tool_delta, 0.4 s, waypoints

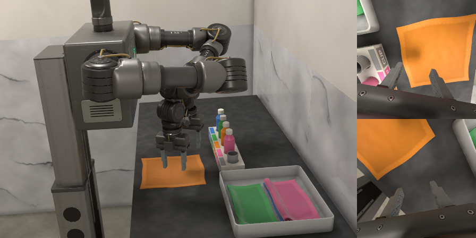R -52 728 1346, 0 100 0, 94 0 -33, 59. L 6 726 1511, 0 100 0, -94 0 33, 60. Base. Camera 855, -2 38 93, 100 5 0

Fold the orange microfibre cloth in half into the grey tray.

R502499500500500500500 L498501500500500500500 B500500624
